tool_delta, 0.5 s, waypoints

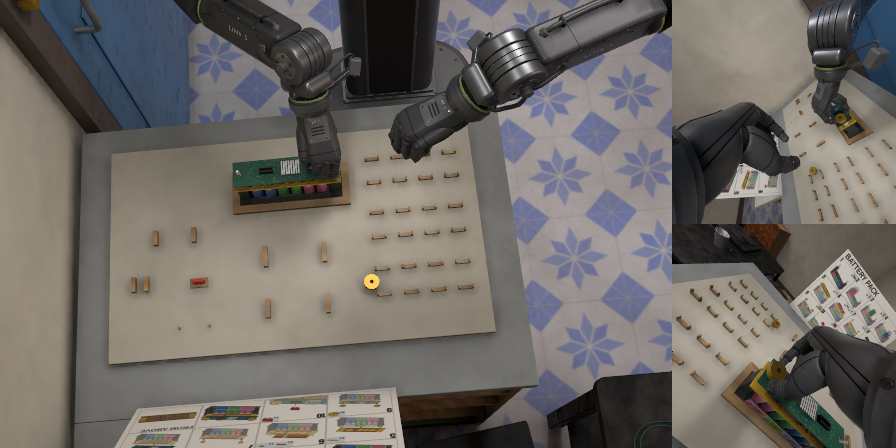R -79 1246 530, 0 100 0, 20 0 -98, 14, tips 14 21 105, 12 57 106, 6 38 58, -8 35 52, -18 33 47. L 48 1081 482, -12 98 -13, 96 15 23, 13, tips 12 -21 105, 13 -57 105, 6 -37 62, -8 -34 55, -18 -32 50. Base. Camera 1364, -5 95 32, 100 6 0

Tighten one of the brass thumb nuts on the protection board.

R501500500500500500494t484505500i516495500m500500499r500500500l500500500 L500501500500500500499t500500500i500500500m500500500r500500499l500500500 B500500500
